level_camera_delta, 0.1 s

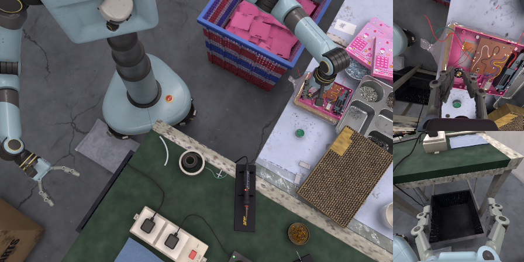R -476 1114 133, 69 50 -53, -63 3 -78, 104. L 416 1050 477, 4 100 0, 96 -3 -29, 20. Camera 1848, -1 95 30, 100 1 0

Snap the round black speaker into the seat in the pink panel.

R500500500 L500501499
